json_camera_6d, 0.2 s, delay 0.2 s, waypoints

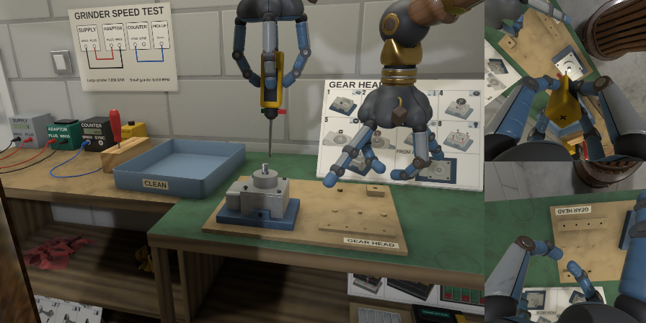R 291 28 696, 3 94 33, -43 -28 86, 19, tips 0 -19 163, 146 0 157, 0 19 163, -146 0 157. L 58 -166 696, 4 94 34, -12 34 -93, 35, tips 0 27 178, 29 2 179, 3 -28 178, -26 -2 178. Base. Camera 1251, -4 -94 -33
{"right": {"position": [0.291, 0.028, 0.696], "rotation": [-0.903, 0.171, -0.395, -0.429, -0.285, 0.857], "gripper": 0.019, "thumb": [0.000, -0.019, 0.163], "index": [0.146, 0.000, 0.157], "middle": [0.000, 0.019, 0.163], "ring": [-0.146, 0.000, 0.157]}, "left": {"position": [0.058, -0.166, 0.696], "rotation": [0.991, 0.004, -0.130, -0.124, 0.339, -0.933], "gripper": 0.035, "thumb": [0.000, 0.027, 0.178], "index": [0.029, 0.002, 0.179], "middle": [0.003, -0.028, 0.178], "ring": [-0.026, -0.002, 0.178]}, "base": [0.000, 0.000, 0.000]}

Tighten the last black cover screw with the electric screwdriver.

{"right": {"position": [0.290, 0.027, 0.696], "rotation": [-0.905, 0.171, -0.390, -0.425, -0.284, 0.860], "gripper": 0.019, "thumb": [0.000, -0.019, 0.163], "index": [0.146, 0.000, 0.157], "middle": [0.000, 0.019, 0.163], "ring": [-0.146, 0.000, 0.157]}, "left": {"position": [0.004, -0.140, 0.673], "rotation": [0.967, 0.055, -0.248, -0.252, 0.332, -0.909], "gripper": 0.021, "thumb": [-0.001, 0.008, 0.168], "index": [-0.002, 0.000, 0.161], "middle": [0.000, -0.001, 0.163], "ring": [0.002, 0.000, 0.160]}, "base": [0.000, 0.000, 0.001]}
